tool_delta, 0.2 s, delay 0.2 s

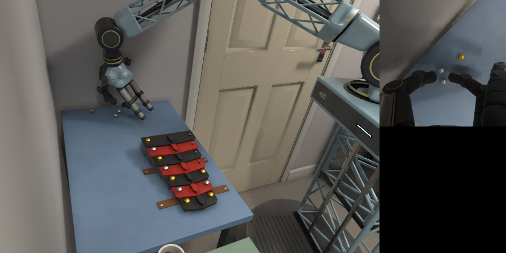R -210 517 913, 6 99 15, 92 0 -39, 24, tips 0 -25 158, 30 119 162, 0 22 160, -30 120 161. Camera 555, 6 54 84, 99 -11 0

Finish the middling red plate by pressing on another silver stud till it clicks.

R499498514500500501496t500501500i500506495m500499500r500505495
